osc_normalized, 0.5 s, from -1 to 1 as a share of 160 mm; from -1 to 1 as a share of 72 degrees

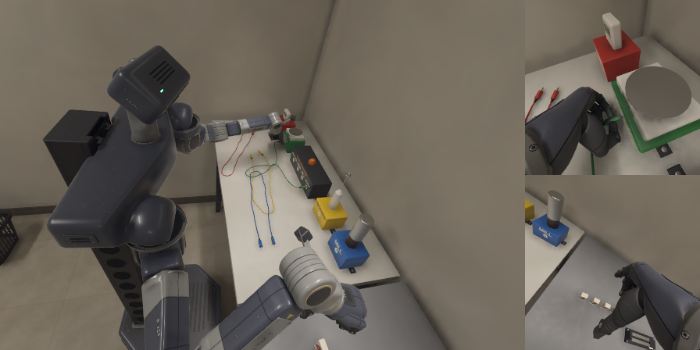R 460 -372 304, 0 0 -100, 100 0 0, 72, tips 15 -12 123, 16 105 124, 6 44 74, -10 40 66, -21 39 60. L 574 647 31, 43 -10 -90, 11 -98 16, 1, tips 17 -35 106, 19 -56 108, 7 -45 63, -10 -43 56, -22 -42 51. Base. Camera 211 -555 872, 17 73 -66, 98 -11 14

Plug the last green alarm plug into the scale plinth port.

[-0.001, 0.002, 0.001, 0.000, 0.000, 0.000, -0.49, 0.000, 0.000, 0.000, 0.000, 0.000, 0.000, 0.000, 0.000, 0.000, 0.000, 0.000, 0.000, 0.000, 0.000, 0.000, 0.076, -0.021, 0.011, 0.000, 0.000, 0.000, 1.00, 0.002, -0.008, -0.007, 0.000, 0.000, 0.000, 0.000, 0.000, 0.000, 0.000, 0.000, 0.000, 0.000, 0.000, 0.000, -0.001, 0.000, 0.001]
